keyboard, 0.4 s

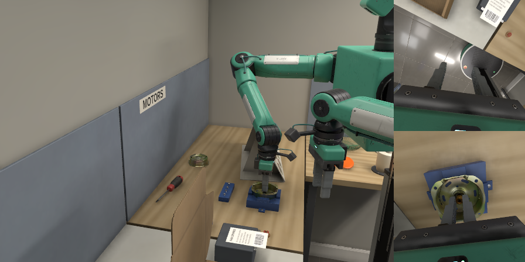R 263 659 1267, 0 100 0, -27 0 -96, 13. L 308 425 819, 0 100 0, -1 0 100, 51. Base. Camera 1563, 0 32 95, 100 0 0

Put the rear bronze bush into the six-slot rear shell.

R> f9 w1 x13
